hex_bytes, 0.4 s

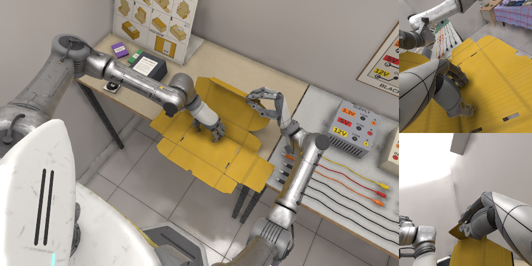R 157 748 538, -92 7 38, 18 -78 59, 0, tips 17 44 133, 25 57 135, 6 57 135, -12 56 131. L 11 932 509, 1 100 0, -87 1 50, 55, tips 13 -15 134, 25 -87 135, 6 -87 135, -11 -88 131. Base. Camera 1751, -2 88 48, 100 2 0

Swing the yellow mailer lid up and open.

7F388A7E179B895B58FFF8008008008008008008008008008008008008008008008008008007768008008007F27FE7FE80380480C800800800800800800
